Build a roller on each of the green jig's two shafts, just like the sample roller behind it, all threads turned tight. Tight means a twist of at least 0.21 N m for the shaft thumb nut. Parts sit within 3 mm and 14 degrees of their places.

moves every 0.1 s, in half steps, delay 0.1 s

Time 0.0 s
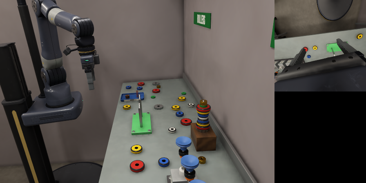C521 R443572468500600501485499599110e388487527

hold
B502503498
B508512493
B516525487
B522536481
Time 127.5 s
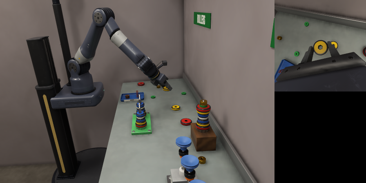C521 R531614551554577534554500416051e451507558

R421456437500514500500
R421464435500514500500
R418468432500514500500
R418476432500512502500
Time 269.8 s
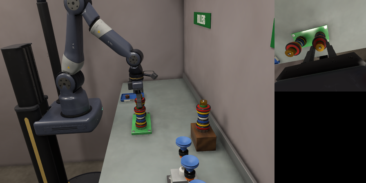C521 R490611491500600500504500400040e434489502

R500498500500426500500
R500498500500404500500
R498500500500394500500
R498500500500390500500
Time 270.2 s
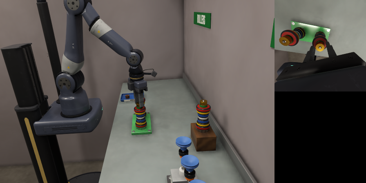C521 R490610491500600500544500410040e434489502

R500500500500392500500
R500500500500392500500
R500500500498390500500
R498498498498390500500
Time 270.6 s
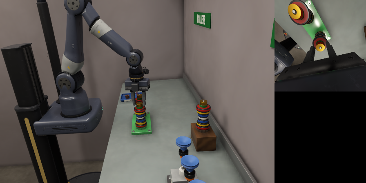C521 R490611491500600500598500482040e434489502

R498498500500390500500
R498500500500390502500
R500500500500392502500
R500500498500392500500
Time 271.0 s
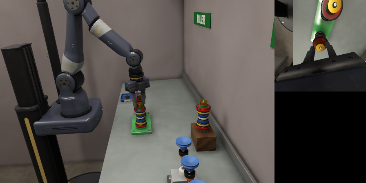C521 R490611491500600500579500561040e434489502

R498500498500390500500
R498498500500392500500
R500498500500392500500
R500500500500392500500
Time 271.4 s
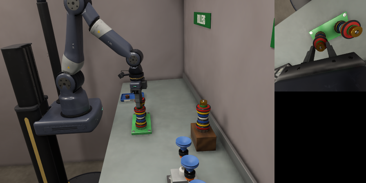C521 R490611491500600500519500598040e434489502

R500500500498390500500
R498500500498390500500
R498500500500392500500
R498498498500390500500
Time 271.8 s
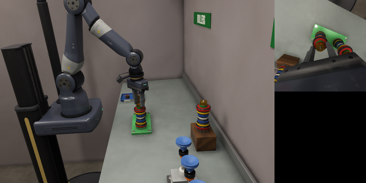C521 R490611491500600500433500574040e434489502

R500498498500390500500
R500500500498390500500
R500500500498390500500
R498500500500390502500
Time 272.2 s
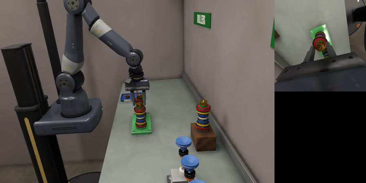C521 R490611491500600500400500501040e434489502

R498500500500396502500
R500500500500404500500
R500498500500418498500
R500498498500434500500
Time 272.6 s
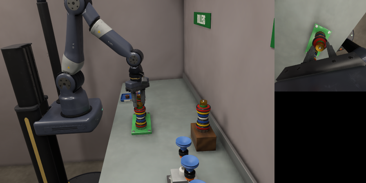C521 R490611491500600500429500429040e434489502

R498500498500456500500
R498500500500480500500
hold
hold
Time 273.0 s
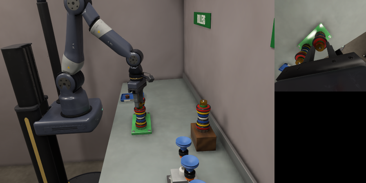C521 R490611491500600500458500409040e434489502

R500500498500500500477
hold
hold
hold
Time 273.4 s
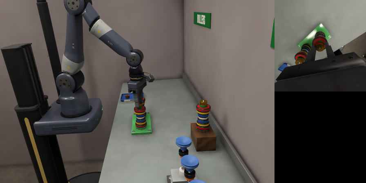C521 R490611491500600500458500409031e434489502

hold
hold
R498498498500518500500
R498498498500548500500
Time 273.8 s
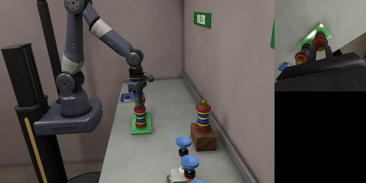C521 R490611491500600500457500410029e434489502

R498498498500576500500
R498498498500596500500
R498498498500608498500
R498498498500612498500
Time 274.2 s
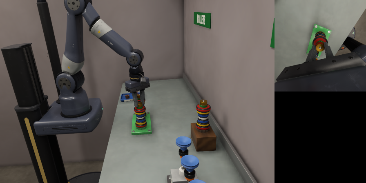C521 R490611491500600500413500450029e434489502

R498498498500610500500
R498498498500612500500
R498498498500610500500
R498498498500610500500
